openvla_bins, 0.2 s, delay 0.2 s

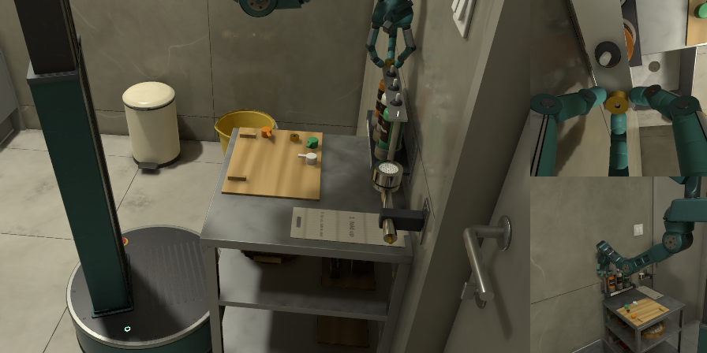R 305 -286 1280, 9 79 61, -68 -40 62, 26, tips 0 -24 152, 19 11 153, -15 9 153. Base. Camera 773, 1 -80 -60

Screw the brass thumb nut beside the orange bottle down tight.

128 128 128 128 130 131 47 128 135 122 120 124 117 135 124 118 128 128 128
